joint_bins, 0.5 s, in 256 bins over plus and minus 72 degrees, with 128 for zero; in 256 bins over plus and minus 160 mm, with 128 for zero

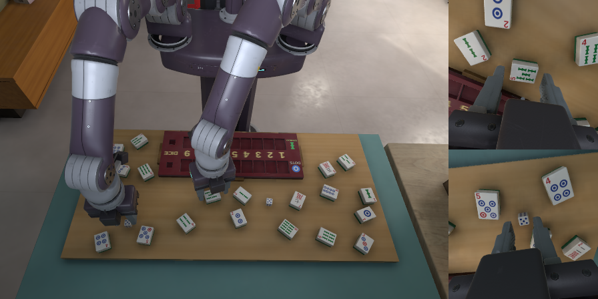R joints 7 54 8 70 0 47 -13, 567 -257 62, 0 -1 -100, 9 -100 1, 29. L joints -29 53 4 79 0 43 48, 492 -52 61, 1 0 -100, 32 -95 0, 53. Torso joints 643. Base. Camera 800 -38 710, -56 2 -83, -1 100 3

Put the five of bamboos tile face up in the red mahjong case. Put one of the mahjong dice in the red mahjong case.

128 132 129 126 128 126 128 3 128 131 129 127 128 125 128 36 128 128 128 128
